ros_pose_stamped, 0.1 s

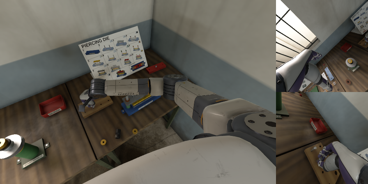R 548 71 913, 0 0 -100, 76 65 0, 4, tips 15 37 124, 24 58 126, 7 54 125, -10 40 65, -21 39 58. L 357 515 1380, 0 0 -100, -100 0 0, 96, tips 15 12 123, 21 -106 124, 4 -106 125, -13 -107 122, -28 -104 102. Base. Head -24 53. Camera 117 -30 1514, 55 -24 -80, -41 -91 0
right_pose: {position: {x: 0.5483, y: 0.0713, z: 0.9133}, orientation: {x: -0.421, y: -0.907, z: 0.001, w: 0.002}}
right_gripper: {position: 0.0038}
right_thumb: {thumb_x: 0.0154, thumb_y: 0.0374, thumb_z: 0.1240}
right_index: {index_x: 0.0237, index_y: 0.0584, index_z: 0.1256}
right_middle: {middle_x: 0.0066, middle_y: 0.0540, middle_z: 0.1252}
right_ring: {ring_x: -0.0096, ring_y: 0.0403, ring_z: 0.0647}
right_little: {little_x: -0.0212, little_y: 0.0393, little_z: 0.0582}
left_pose: {position: {x: 0.3575, y: 0.5145, z: 1.3798}, orientation: {x: -0.707, y: 0.707, z: 0.000, w: 0.000}}
left_gripper: {position: 0.0960}
left_thumb: {thumb_x: 0.0150, thumb_y: 0.0120, thumb_z: 0.1231}
left_index: {index_x: 0.0211, index_y: -0.1057, index_z: 0.1242}
left_middle: {middle_x: 0.0040, middle_y: -0.1062, middle_z: 0.1253}
left_ring: {ring_x: -0.0125, ring_y: -0.1069, ring_z: 0.1215}
left_little: {little_x: -0.0281, little_y: -0.1044, little_z: 0.1022}
base: {forward: 0.0000, left: 0.0000, turn_left: 0.000}
head: {pan: -0.420, tilt: 0.929}

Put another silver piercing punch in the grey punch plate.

right_pose: {position: {x: 0.5483, y: 0.0713, z: 0.9213}, orientation: {x: -0.421, y: -0.907, z: 0.001, w: 0.002}}
right_gripper: {position: 0.0000}
right_thumb: {thumb_x: 0.0154, thumb_y: 0.0438, thumb_z: 0.1218}
right_index: {index_x: 0.0227, index_y: 0.0534, index_z: 0.1241}
right_middle: {middle_x: 0.0065, middle_y: 0.0517, middle_z: 0.1240}
right_ring: {ring_x: -0.0096, ring_y: 0.0402, ring_z: 0.0620}
right_little: {little_x: -0.0201, little_y: 0.0392, little_z: 0.0558}
